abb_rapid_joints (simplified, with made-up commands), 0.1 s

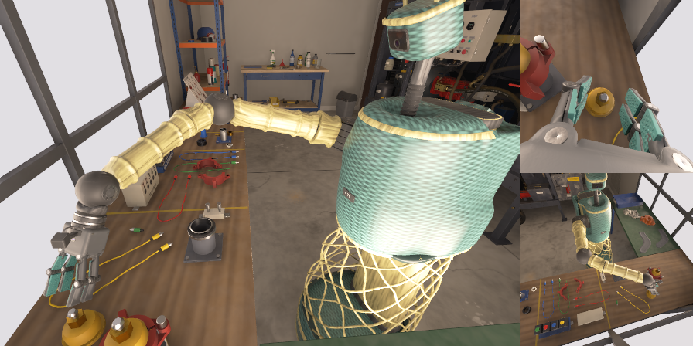R joints 105 17 69 69 113 43 -5, 996 99 145, 38 48 -79, 78 -62 0, 59. Torso joints 583. Base. Camera 700 552 651, -27 -82 -51, -95 31 1
MoveAbsJ [104.7,17.0,69.3,69.1,112.5,42.8,-5.4], v10, fine, tool0;
g_MoveTo 58.9;
Set_torso [583.0];
Set_base [0.0,0.0,0.0];

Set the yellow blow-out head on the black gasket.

MoveAbsJ [103.1,16.0,69.1,67.7,112.1,42.1,-6.6], v150, fine, tool0;
Set_base [-0.1,0.0,0.0];
